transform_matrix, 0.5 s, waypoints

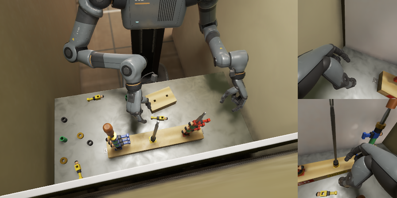R 505 -71 190, 15 44 -88, 86 -49 -10, 32, tips 17 13 123, 27 80 125, 6 44 74, -13 40 67. L 481 337 151, 38 -43 -82, -63 -77 12, 32, tips 17 -13 123, 27 -80 125, 6 -44 75, -13 -40 66. Camera 770 -117 949, -40 8 -91, 10 99 4
right matrix: 0.479 0.865 0.151 0.505 0.749 -0.492 0.444 -0.071 0.459 -0.100 -0.883 0.190; gripper: 0.032; thumb: 0.017 0.013 0.123; index: 0.027 0.080 0.125; middle: 0.006 0.044 0.074; ring: -0.013 0.040 0.067
left matrix: 0.682 -0.628 0.376 0.481 -0.472 -0.770 -0.430 0.337 0.559 0.116 -0.821 0.151; gripper: 0.032; thumb: 0.017 -0.013 0.123; index: 0.027 -0.080 0.125; middle: 0.006 -0.044 0.075; ring: -0.013 -0.040 0.066

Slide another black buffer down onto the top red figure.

right matrix: 0.612 0.756 0.231 0.475 0.649 -0.648 0.399 -0.258 0.451 -0.094 -0.888 0.134; thumb: 0.017 0.012 0.123; middle: 0.006 0.044 0.075; ring: -0.013 0.041 0.066
left matrix: 0.682 -0.627 0.376 0.481 -0.472 -0.770 -0.429 0.337 0.559 0.115 -0.821 0.151; index: 0.026 -0.080 0.125
